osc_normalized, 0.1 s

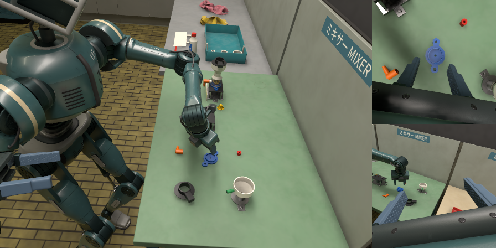R 305 -334 357, 79 61 -7, 58 -70 42, 110. L 512 108 83, 17 37 -91, 90 -43 0, 54. Base. Camera 648 -553 775, -24 71 -66, 93 36 5

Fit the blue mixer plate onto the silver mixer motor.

[0.000, 0.000, 0.000, 0.000, 0.000, 0.000, -1.00, 0.021, 0.026, -0.080, -0.009, -0.011, -0.014, 0.03, 0.000, 0.000, 0.000]
